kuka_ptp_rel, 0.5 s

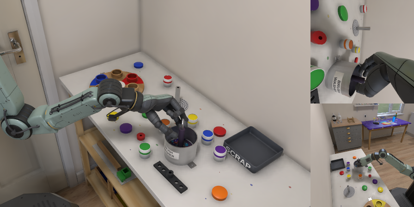R joints 39 6 115 15 -61 -81, 568 -359 110, 31 -74 -59, 92 39 0, 34, tips 19 30 148, 31 83 150, 8 82 150, -14 49 79. Torso joints 625. Base. Camera 78 -927 796, 45 65 -61, 83 -56 2

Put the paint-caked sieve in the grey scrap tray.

PTP_REL {A1 0.54, A2 0.74, A3 -2.18, A4 0.76, A5 1.26, A6 -0.96}
GRIP(9.2)
SET_thumb({thumb_x 0.0, thumb_y 14.1, thumb_z 0.1})
SET_index({index_x 0.1, index_y -14.3, index_z 0.1})
SET_middle({middle_x 0.0, middle_y -9.4, middle_z -0.7})
